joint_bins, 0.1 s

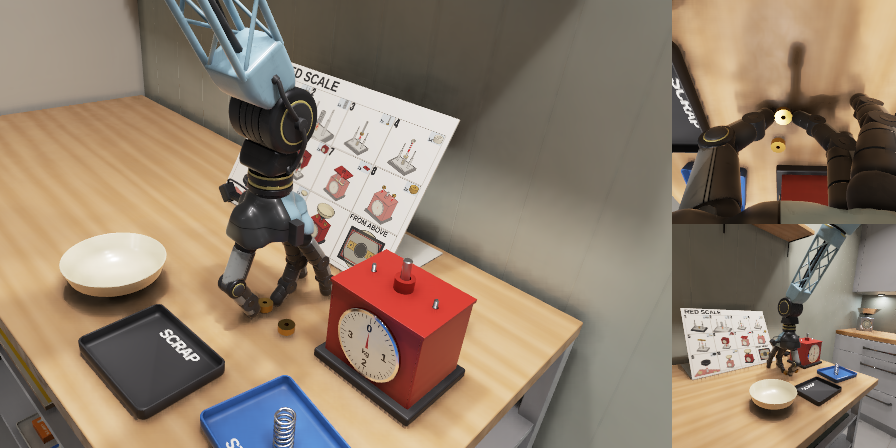R joints 25 44 2 104 -3 33 5, 657 -271 25, -2 -1 -100, 90 -44 -1, 23, tips 0 -25 176, 30 94 176, 0 21 178, -30 95 176. Torso joints 517. Camera 72 -541 514, 84 25 -49, 34 -94 9

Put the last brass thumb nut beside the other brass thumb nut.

128 125 128 128 128 130 128 48 128 127 128 128 132 126 128 128 128 128 132 126 128
